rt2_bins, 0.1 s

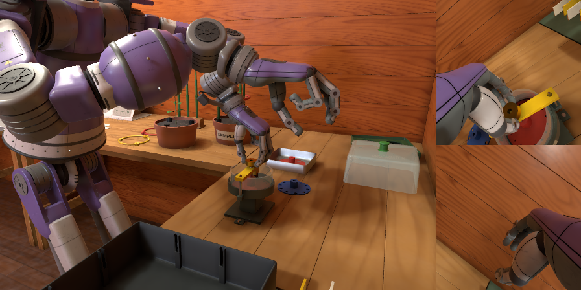R 665 -72 303, 46 9 -88, 87 17 47, 40, tips 15 20 124, 24 74 125, 6 74 125, -10 40 66. L 482 112 144, -1 0 -100, -100 -2 1, 23, tips 14 -27 124, 24 -65 125, 6 -64 125, -10 -40 60. Base. Camera 779 -630 434, -45 84 -30, 88 47 -1

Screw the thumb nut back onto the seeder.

0 128 128 128 128 128 128 150 128 128 128 128 128 128 128 128 128 128 128 128 128 128 128 128 128 87 234 128 128 128 128 128 128 128 128 128 128 128 128 128 128 128
